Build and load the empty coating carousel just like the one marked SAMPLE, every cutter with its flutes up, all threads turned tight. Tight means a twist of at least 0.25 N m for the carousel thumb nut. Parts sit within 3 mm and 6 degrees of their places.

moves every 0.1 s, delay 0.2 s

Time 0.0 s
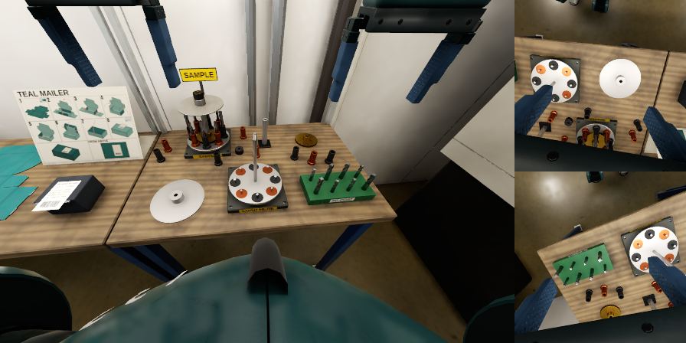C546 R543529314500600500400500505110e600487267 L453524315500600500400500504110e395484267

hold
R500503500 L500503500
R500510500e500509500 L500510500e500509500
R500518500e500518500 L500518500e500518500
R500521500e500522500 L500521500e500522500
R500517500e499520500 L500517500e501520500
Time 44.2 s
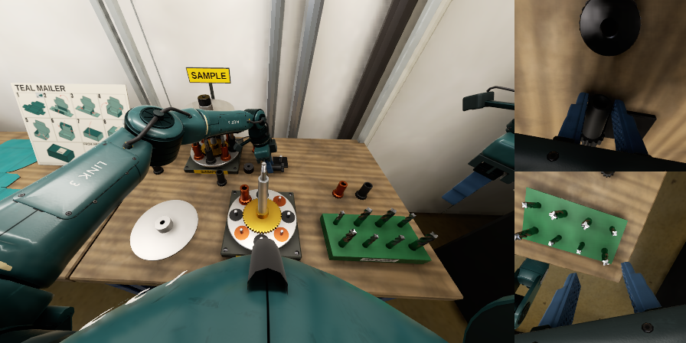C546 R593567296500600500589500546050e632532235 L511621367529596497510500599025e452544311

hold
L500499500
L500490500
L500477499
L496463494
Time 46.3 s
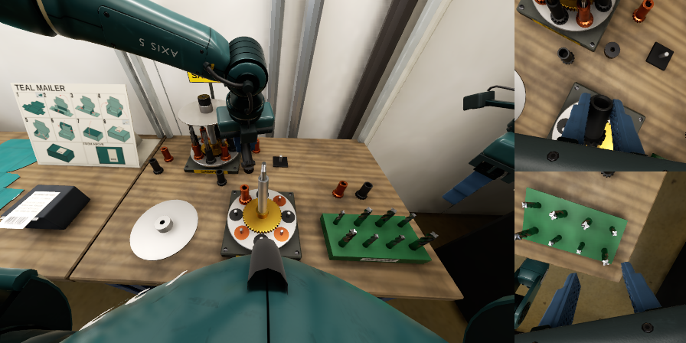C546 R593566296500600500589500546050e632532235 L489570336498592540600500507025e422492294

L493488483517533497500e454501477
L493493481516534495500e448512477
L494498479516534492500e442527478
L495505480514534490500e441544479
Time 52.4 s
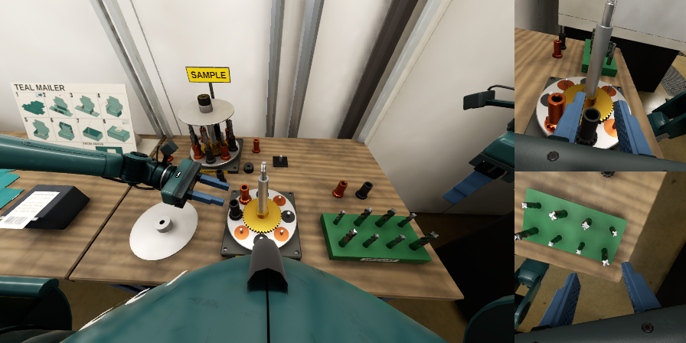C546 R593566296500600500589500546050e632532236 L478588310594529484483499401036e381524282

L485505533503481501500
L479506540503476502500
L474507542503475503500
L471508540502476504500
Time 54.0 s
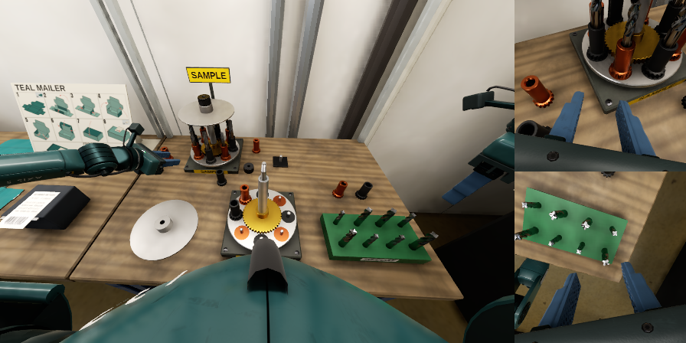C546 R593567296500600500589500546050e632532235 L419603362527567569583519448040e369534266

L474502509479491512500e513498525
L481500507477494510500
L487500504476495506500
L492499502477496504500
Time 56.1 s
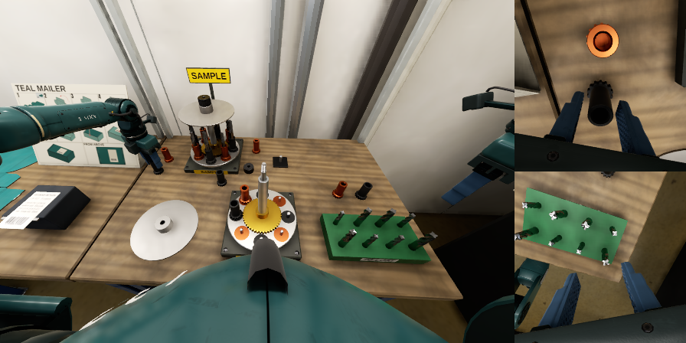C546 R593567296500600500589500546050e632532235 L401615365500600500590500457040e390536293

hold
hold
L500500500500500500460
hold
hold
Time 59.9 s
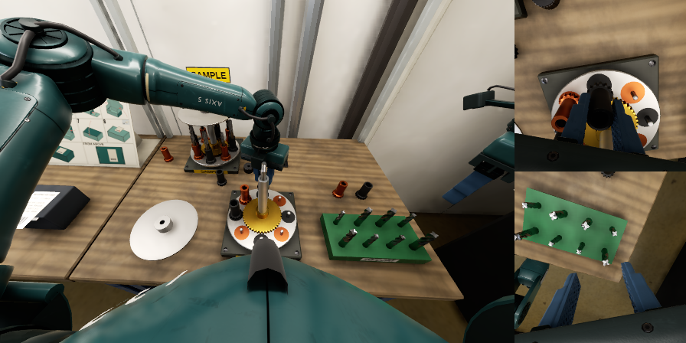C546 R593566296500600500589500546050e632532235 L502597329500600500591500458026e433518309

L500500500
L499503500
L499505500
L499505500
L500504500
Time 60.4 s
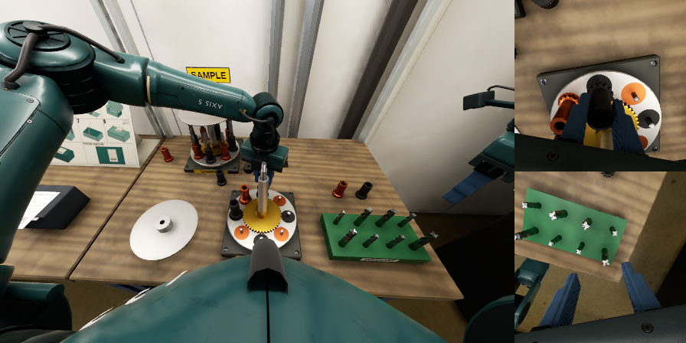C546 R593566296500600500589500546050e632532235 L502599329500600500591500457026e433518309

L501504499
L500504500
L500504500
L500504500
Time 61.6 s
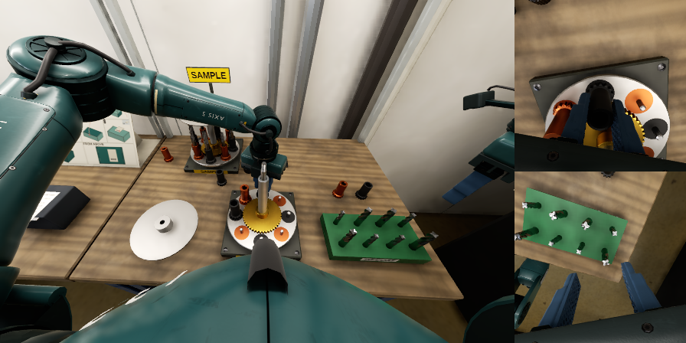C546 R593566296500600500589500546050e632532235 L502605329500600500590500457026e434522310

L500501500500500500515
hold
hold
hold
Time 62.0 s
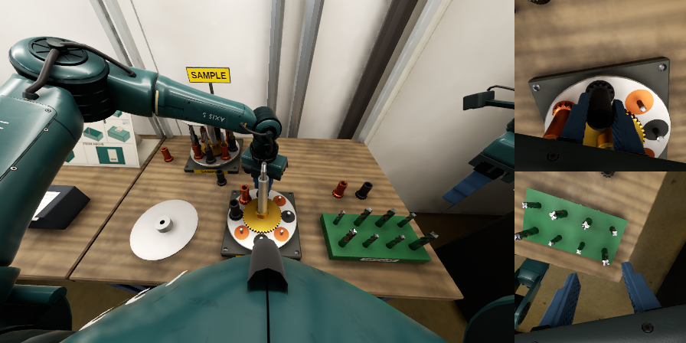C546 R593566296500600500589500546050e632532235 L502605329500600501590500457035e434522310

hold
hold
L500492500
L500479500
L496468501
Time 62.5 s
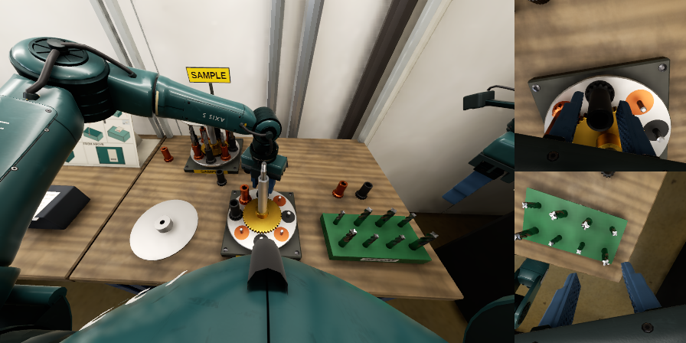C546 R593566296500600500589500546050e632532235 L502604329500600500590500457041e434521310

L490461504501499500500
L479464509502498499500
L465474514503498499500
L455487517504498499500e461491487
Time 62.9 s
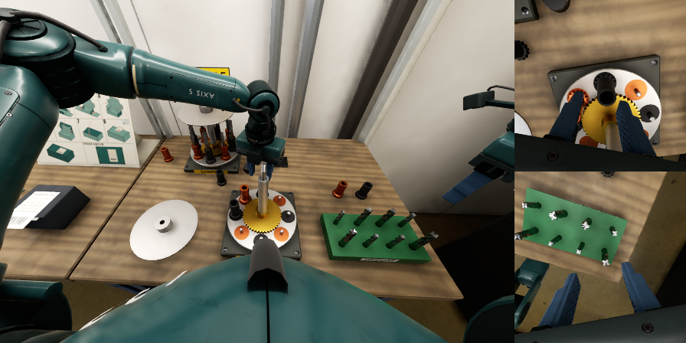C546 R593566296500600500589500546050e632532235 L497589331501600502591500459041e427513307

L452498519504498498500e460497486
L452505520505498498500
L452509520505497498500
L452510519505497498500
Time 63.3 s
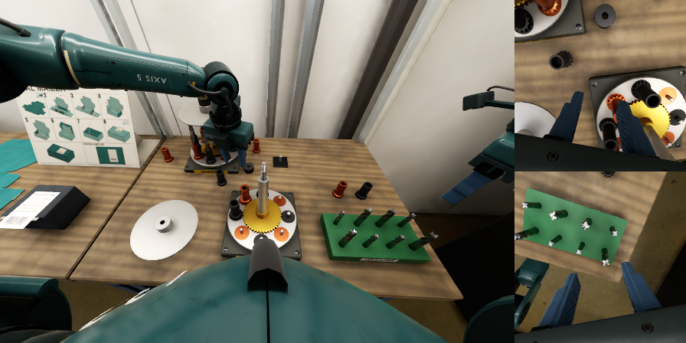C546 R593566296500600500589500546050e632532235 L476586340504600509592500462041e409512301

L452511519505497498500
L452512519505497499500
L452512520506497499500
L452511521506497498500e477509483
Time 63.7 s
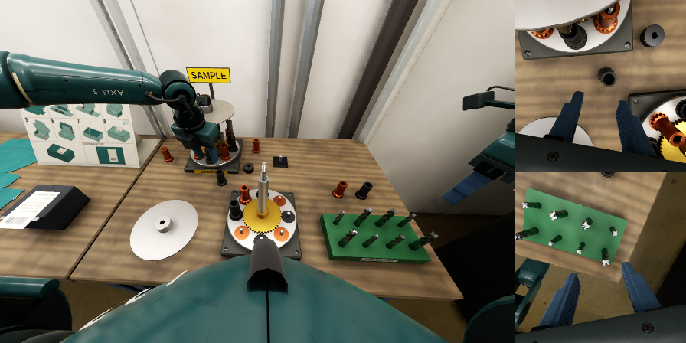C546 R593566296500600500589500546050e632532235 L455591348506598517594500466041e394518294

L453511522506497498500
L454511525506497498500
L455512527505497499500
L456511529505497499500
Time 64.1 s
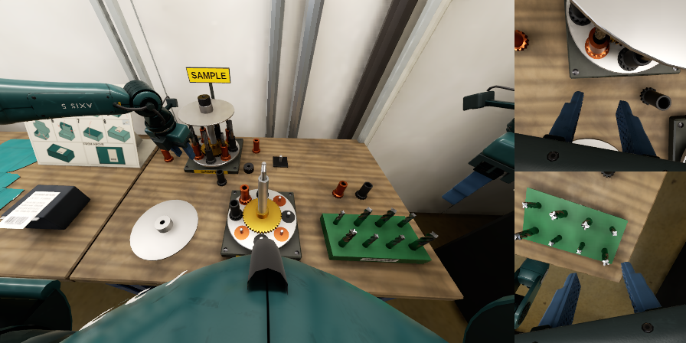C546 R593566296500600500589500546050e632532235 L434596358508596526595500470041e385523287

L458511531505497499500
L461510533505497499500
L466509534504498499500
L473508530503498499500
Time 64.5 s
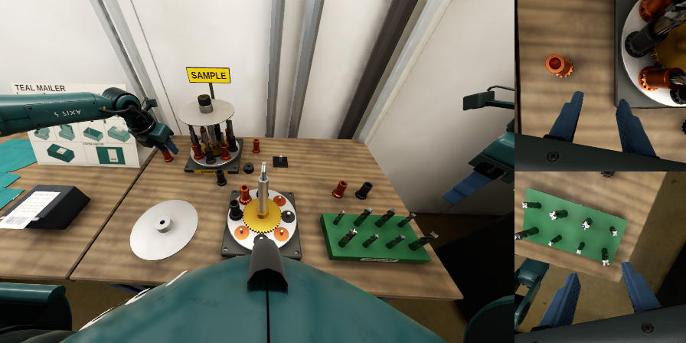C546 R593566296500600500589500546050e632532235 L415601372509594533597500474041e383529286

L482506523
L490503515
L497501506501500500500
hold
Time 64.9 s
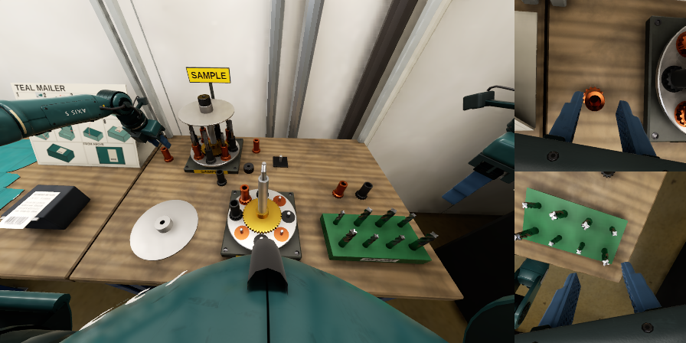C546 R593566296500600500589500546050e632532235 L406604383509593535597500476041e387533291

L500500500
hold
L500505501
L500513500
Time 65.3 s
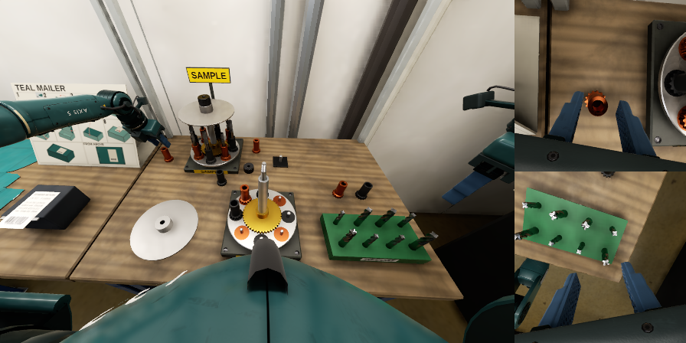C546 R593566296500600500589500546050e632532235 L406604383509593536597500476041e387534291

L500518500
L499516500
L500513500
L500512500
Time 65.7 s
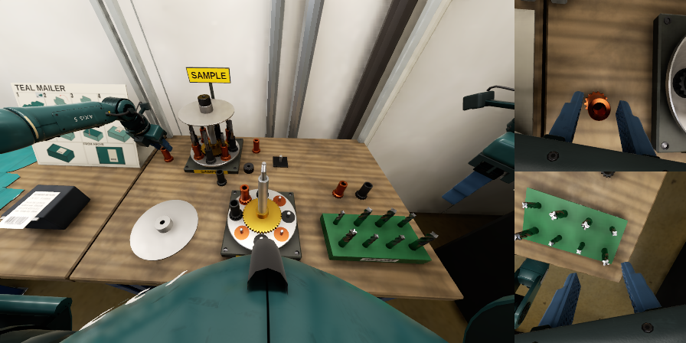C546 R593566296500600500589500546050e632532235 L406610383509593536597500476041e388537292

L500509500
hold
hold
hold
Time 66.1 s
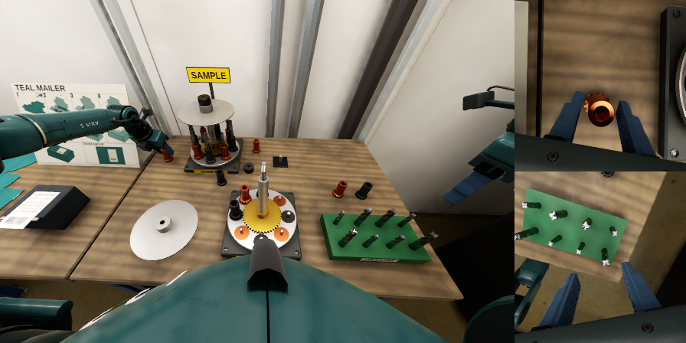C546 R593566296500600500589500546050e632532235 L406614383509593536597500476041e389538293

L499500500501500500460
hold
L500500500
hold
hold
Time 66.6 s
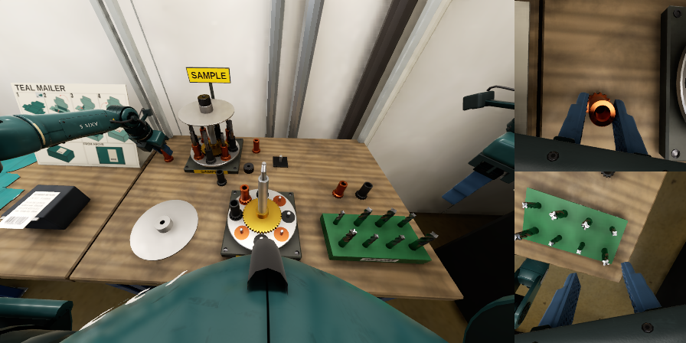C546 R593566296500600500589500546050e632532235 L405614383509592537597500476025e388538292

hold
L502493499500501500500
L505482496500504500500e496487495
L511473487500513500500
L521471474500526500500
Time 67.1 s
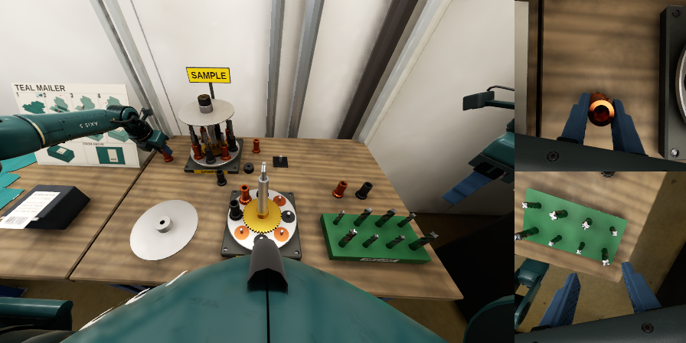C546 R593566296500600500589500546050e632532235 L406612382510593537597500474025e387536291

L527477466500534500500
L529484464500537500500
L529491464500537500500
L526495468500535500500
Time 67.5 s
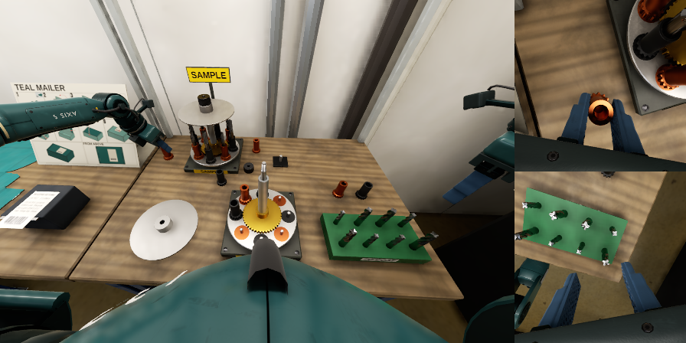C546 R593566296500600500589500546050e632532236 L416601371523593530579501438015e380532283

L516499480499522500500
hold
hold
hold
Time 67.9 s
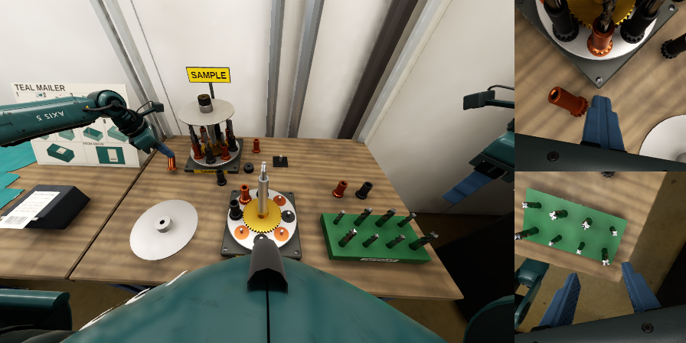C546 R593566296500600500589500546050e632532236 L424599360532593519548501412000e378533281

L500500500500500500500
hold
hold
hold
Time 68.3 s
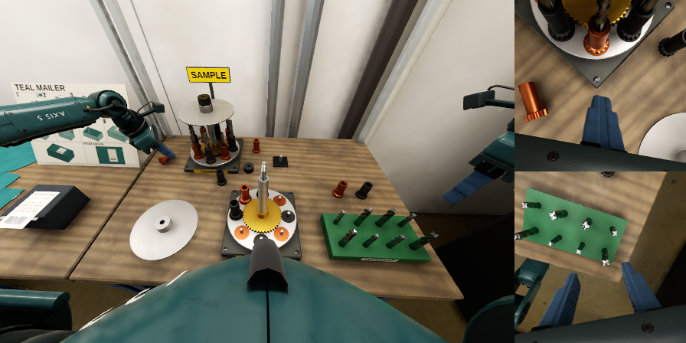C546 R593566296500600500589500546050e632532236 L424599360532593518548501412000e378533281

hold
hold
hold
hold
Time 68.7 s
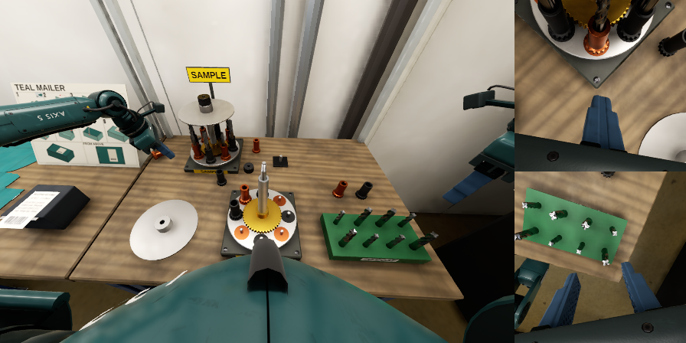C546 R593566296500600500589500546050e632532235 L424599360532593518548501412000e378533281

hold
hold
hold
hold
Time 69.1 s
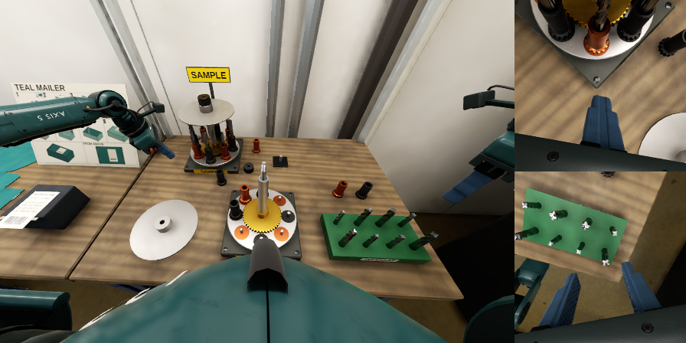C546 R593566296500600500589500546050e632532235 L424599360532593518548501412000e378533281

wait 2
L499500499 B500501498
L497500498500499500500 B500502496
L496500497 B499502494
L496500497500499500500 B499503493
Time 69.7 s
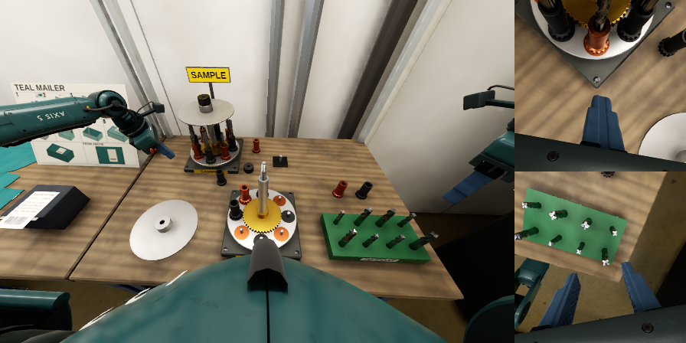C546 R593566296500600500589500546050e632532235 L424599359532593519549501413000e378533281

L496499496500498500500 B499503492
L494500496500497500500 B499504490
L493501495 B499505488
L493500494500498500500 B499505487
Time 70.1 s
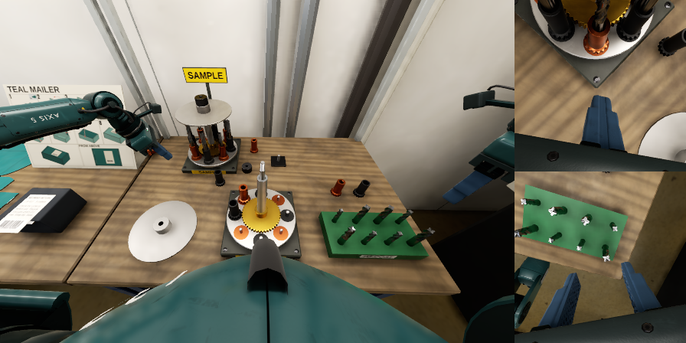C546 R593566296500600500589500546050e632532235 L422599358532593519551500414000e376533279

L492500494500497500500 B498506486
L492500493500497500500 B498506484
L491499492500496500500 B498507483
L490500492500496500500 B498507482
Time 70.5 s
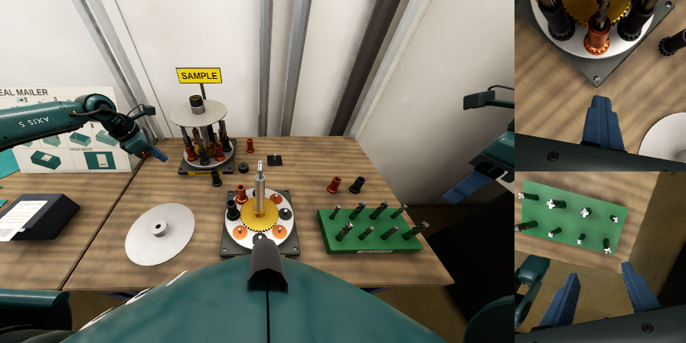C546 R593566296500600500589500546050e632532234 L419599355531593521554501416000e374533275

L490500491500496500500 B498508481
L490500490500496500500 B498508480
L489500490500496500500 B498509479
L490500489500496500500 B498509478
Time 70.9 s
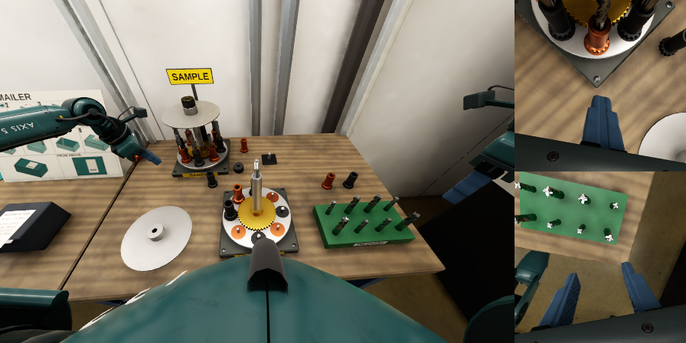C546 R593566296500600500589500546050e632532234 L414599351530593523559501420000e371534270

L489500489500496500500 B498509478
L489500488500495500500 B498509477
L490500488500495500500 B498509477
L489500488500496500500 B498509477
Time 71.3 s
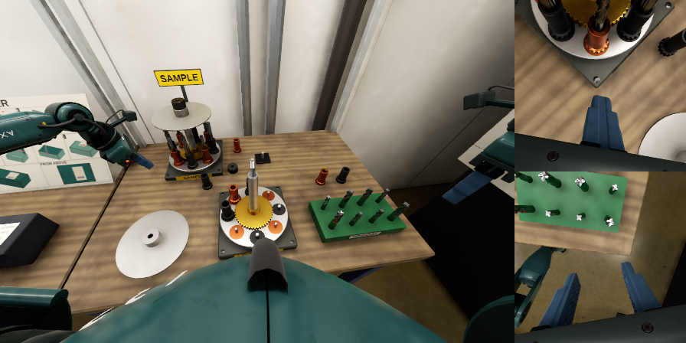C546 R593566296500600500589500546050e632532234 L409599347528593525565501424000e368535263

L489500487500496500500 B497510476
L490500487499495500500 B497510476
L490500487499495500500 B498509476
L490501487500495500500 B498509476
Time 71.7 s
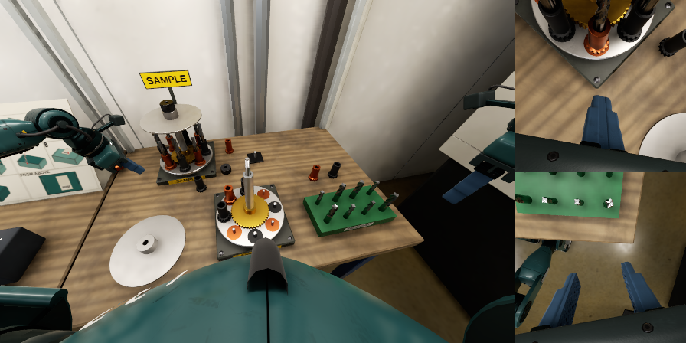C546 R593566296500600500589500546050e631532234 L405599341526593527570501428000e365536256

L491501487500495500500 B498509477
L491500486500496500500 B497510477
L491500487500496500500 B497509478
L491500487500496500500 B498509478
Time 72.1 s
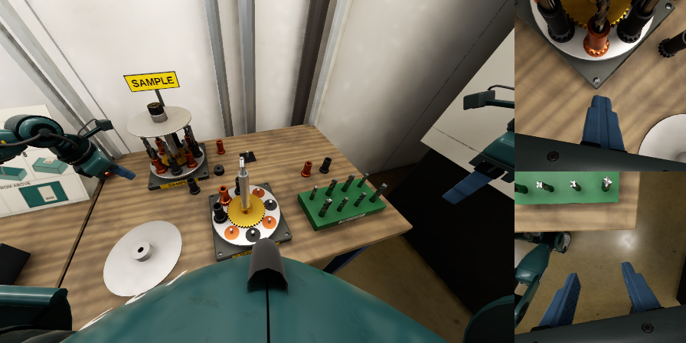C546 R593566296500600500589500546050e631532234 L401599335524593528575501434000e363538248

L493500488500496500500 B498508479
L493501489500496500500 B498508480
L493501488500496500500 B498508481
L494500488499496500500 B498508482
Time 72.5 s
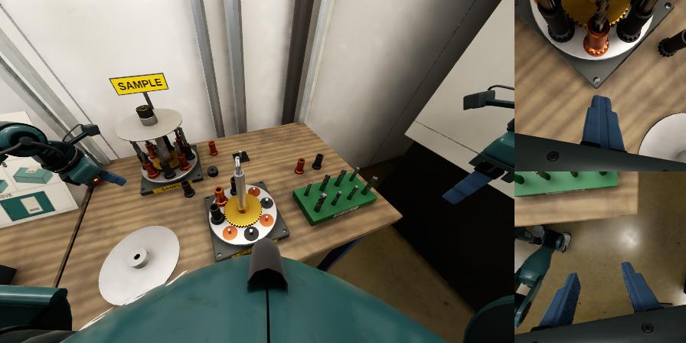C546 R593566296500600500589500546050e632532234 L397599329523593530579501439000e363540241

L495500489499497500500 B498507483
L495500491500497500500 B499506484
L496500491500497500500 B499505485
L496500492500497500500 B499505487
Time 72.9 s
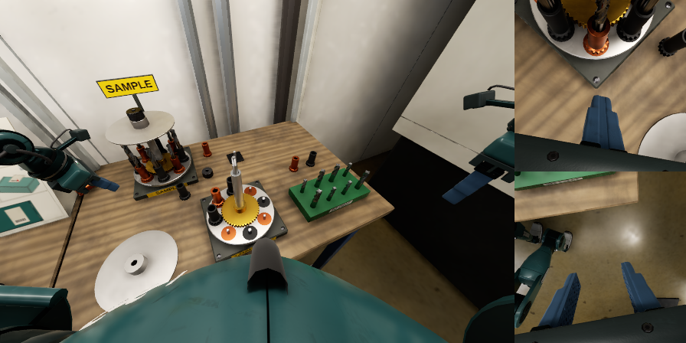C546 R593566296500600500589500546050e632532235 L394599324521593531582500443000e363541235

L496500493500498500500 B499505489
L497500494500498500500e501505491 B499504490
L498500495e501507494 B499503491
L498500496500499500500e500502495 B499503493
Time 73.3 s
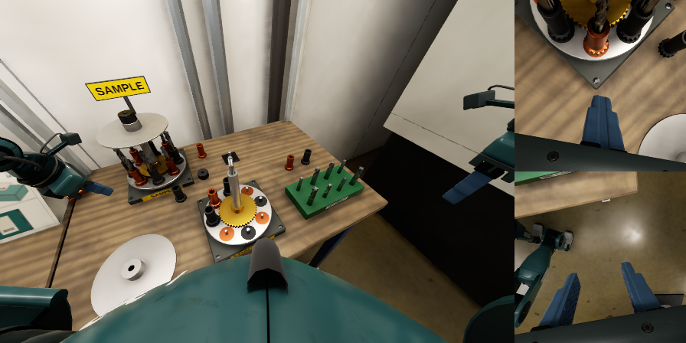C546 R593566296500600500589500546050e632532235 L392599321520593532585500447000e363542231

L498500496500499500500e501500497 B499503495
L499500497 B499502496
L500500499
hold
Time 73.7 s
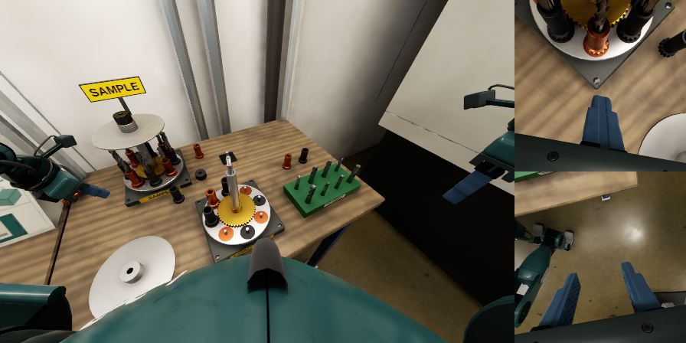C546 R593566296500600500589500546050e632532235 L392599319519593532585501448000e363543228

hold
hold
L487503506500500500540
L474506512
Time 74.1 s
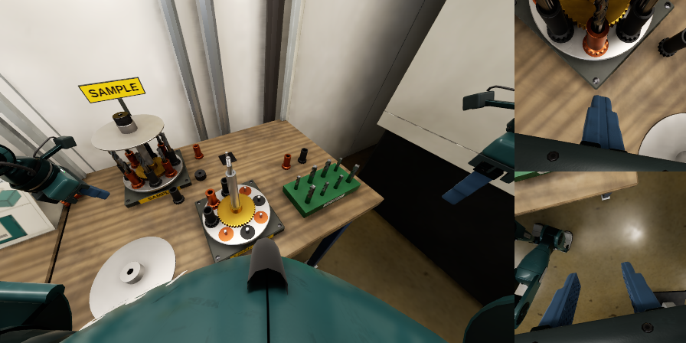C546 R593566296500600500589500546050e632532235 L392599319519593532585501448000e363543228

L466509516
L461511518499500500500
L457511518493499504500
L456512516486498509500
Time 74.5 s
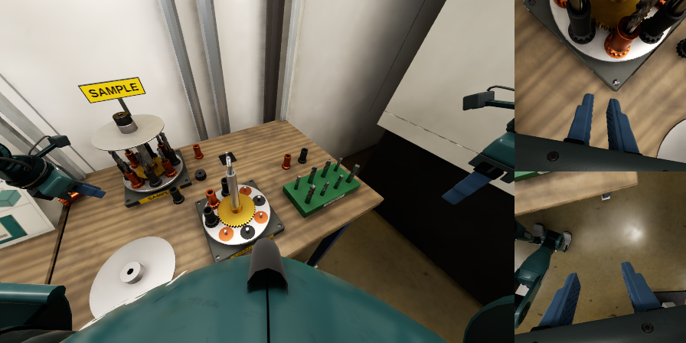C546 R593566296500600500589500546050e632532235 L380603325519593532585500448026e363542234

L459511513479497512500
L461511509473496515500
L464509508473496515500e522489568
L467507508476497513500
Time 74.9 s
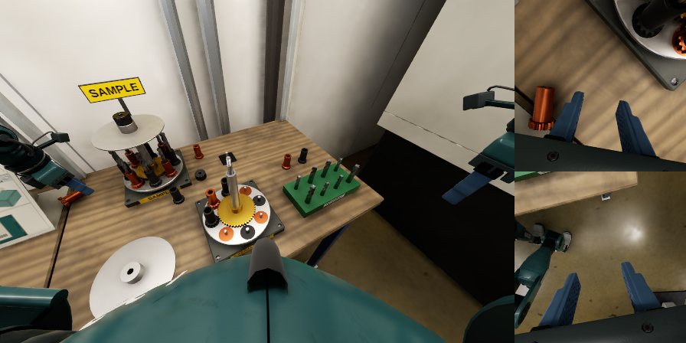C546 R593566296500600500589500546050e632532235 L361608331505600508587499451040e366537257

L473503508483498510500
L481504506489499506500
L489502503495499503500
L496501501
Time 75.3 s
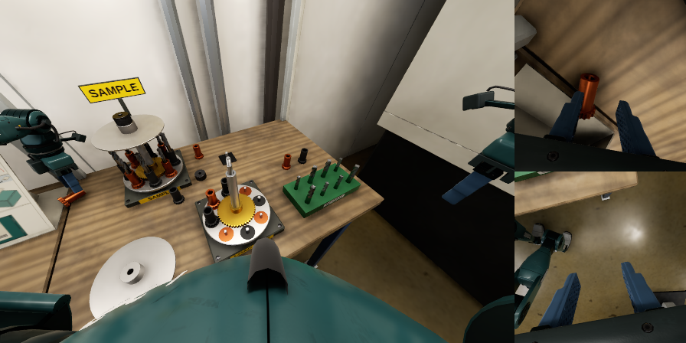C546 R593567296500600500589500546050e632532235 L347610334489597477589499455040e377538280

L499500500500500501500
hold
hold
hold
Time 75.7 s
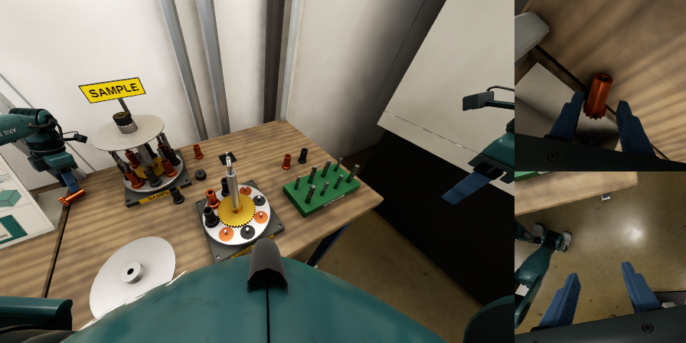C546 R593567296500600500589500546050e632532235 L345611335487596474589500455040e378538281

L499509500
L499518500
L499519501
L500516501
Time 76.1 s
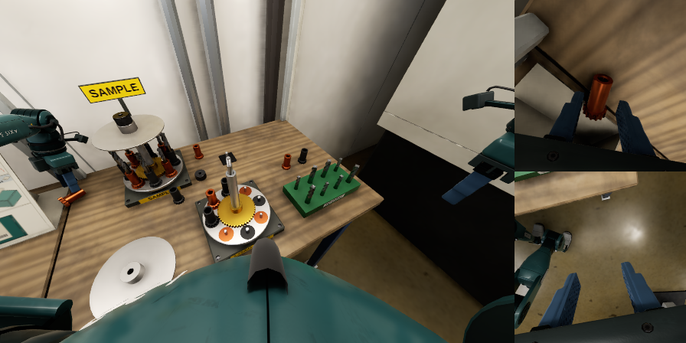C546 R593567296500600500589500546050e632532235 L345614335487596474589500455040e379540282

L500513500
L500510500
L500506500
hold
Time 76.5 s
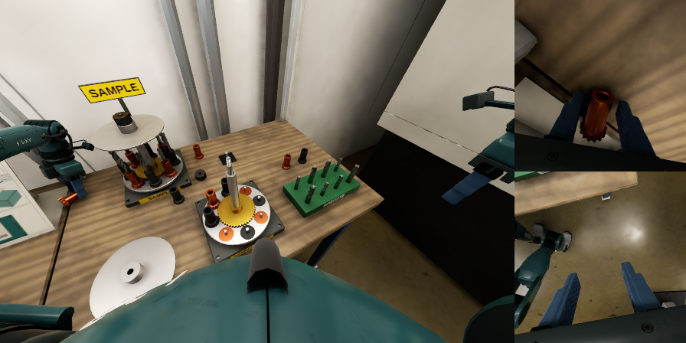C546 R593567296500600500589500546050e632532235 L345620335487596474589500455040e381544284

hold
L500500500500500500460
hold
hold
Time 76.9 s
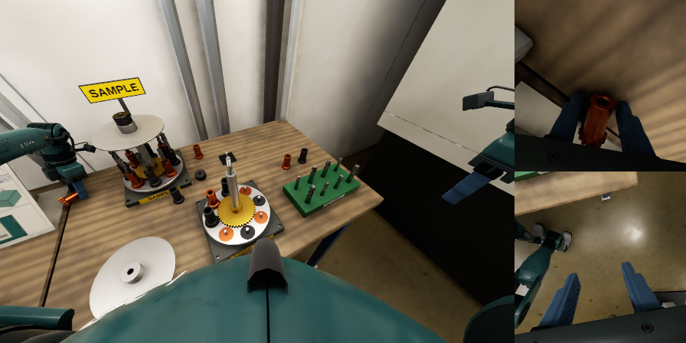C546 R593567296500600500589500546050e632532235 L345621335487596474589500455040e381544284

hold
hold
hold
L500498500
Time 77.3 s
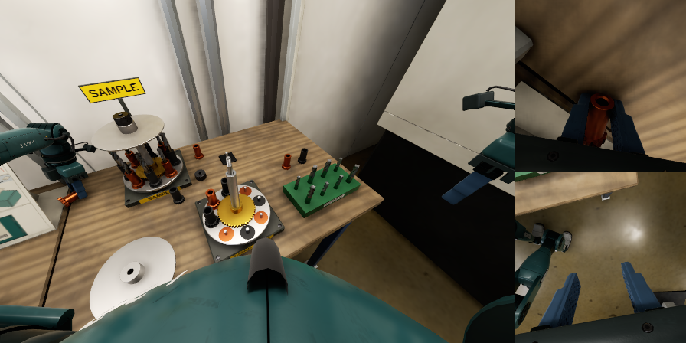C546 R593567296500600500589500546050e632532235 L345621335487596474589500455025e381544284

L501491500
L503482499
L510476496505500498500
L517472493511500495500
L524473489516500492500
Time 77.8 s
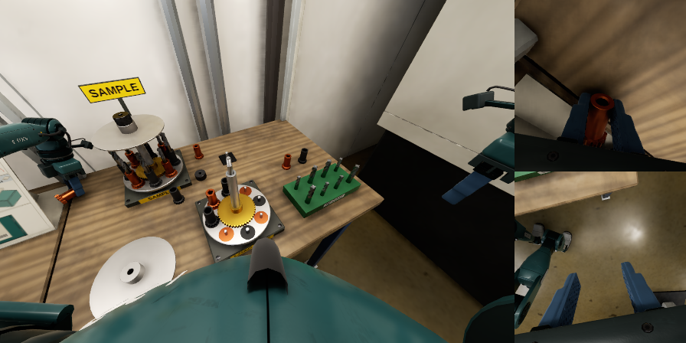C546 R593567296500600500589500546050e632532235 L347615334488597477589500455025e376539278

L531475486520502489500
L537477485522504488500
L542480485522508487500
L544482483518512488500
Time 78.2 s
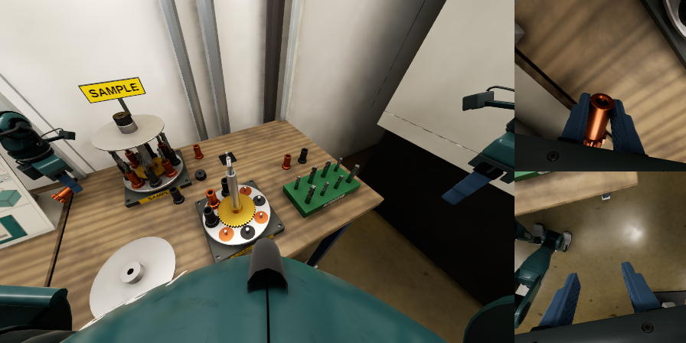C546 R593567296500600500589500546050e632532235 L360604329502600506588501452025e365537251

L545483480512516491500
L546484479506520494500e501511474
L546486478503523496500
L547487478502525497500
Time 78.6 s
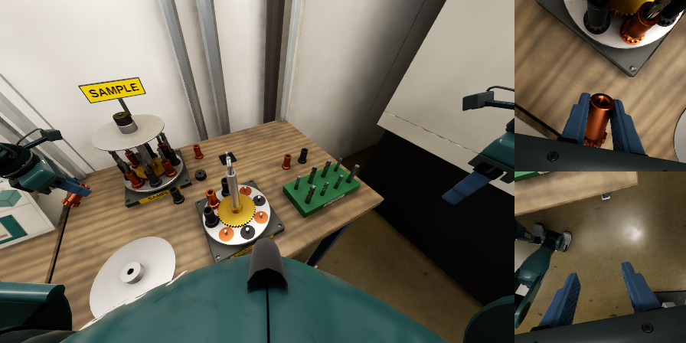C546 R593566296500600500589500546050e632532236 L380597320520595523574500433025e363542233

L549487479503526496500
L549487483504525492500
L551487486505524488500
L553487489505523484500
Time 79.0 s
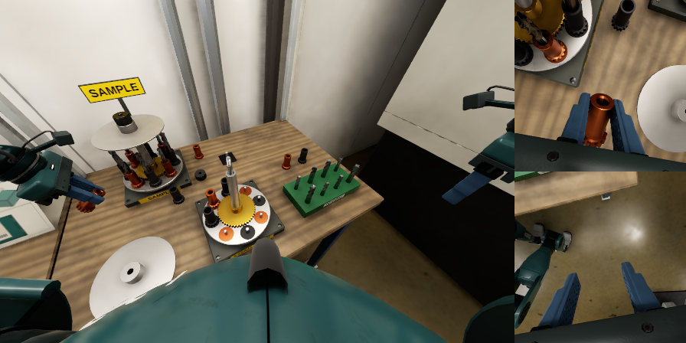C546 R593566296500600500589500546050e632532235 L402591311535592517544500410025e363544229

L554487490505521481500e500501507
L555487490505517479500e500501508
L555488490504512478500e500499508
L553489490503509477500e500498509
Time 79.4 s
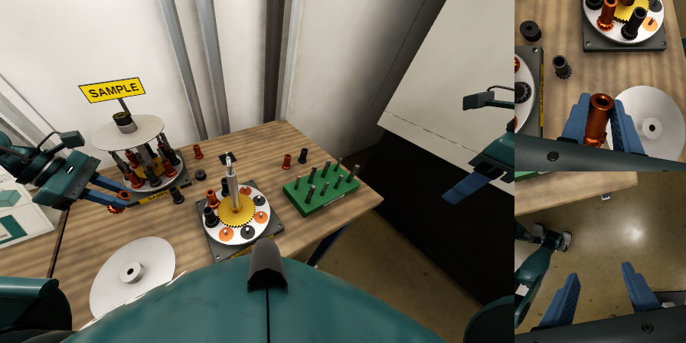C546 R593566296500600500589500546050e632532235 L426586306562578510515500401025e363544231

L553489490502506476500
L554489490501505475500
L553489490501504475500
L549491491501502476500
